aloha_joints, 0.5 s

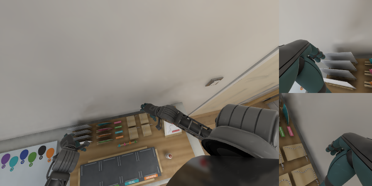R joints -43 13 1 134 4 -54 10, 301 -259 182, 0 0 -100, 100 0 0, 96, tips 15 -12 123, 21 106 124, 4 106 125, -13 107 122. L joints 38 43 -68 110 17 -70 68, 503 142 226, 0 0 -100, -100 0 0, 96, tips 15 12 123, 21 -106 124, 4 -106 125, -13 -107 122. Torso joints 725. Base. Head -50 62. Camera 201 -49 930, 30 -35 -89, -76 -64 0
[0.660, 0.756, -1.193, 1.918, 0.288, -1.218, 1.185, 1.00, 0.015, 0.012, 0.123, 0.021, -0.106, 0.124, 0.004, -0.106, 0.125, -0.013, -0.107, 0.122, -0.751, 0.222, 0.013, 2.335, 0.065, -0.934, 0.179, 1.00, 0.015, -0.012, 0.123, 0.021, 0.106, 0.124, 0.004, 0.106, 0.125, -0.013, 0.107, 0.122, 0.725, 0.000, 0.000, 0.000, -0.871, 1.089]

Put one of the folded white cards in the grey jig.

[0.659, 0.755, -1.193, 1.919, 0.287, -1.218, 1.187, 1.00, 0.015, 0.012, 0.123, 0.021, -0.106, 0.124, 0.004, -0.106, 0.125, -0.013, -0.107, 0.122, -0.751, 0.222, 0.013, 2.335, 0.064, -0.936, 0.179, 1.00, 0.015, -0.012, 0.123, 0.021, 0.106, 0.124, 0.004, 0.106, 0.125, -0.013, 0.107, 0.122, 0.725, 0.018, 0.025, -0.133, -0.871, 1.089]
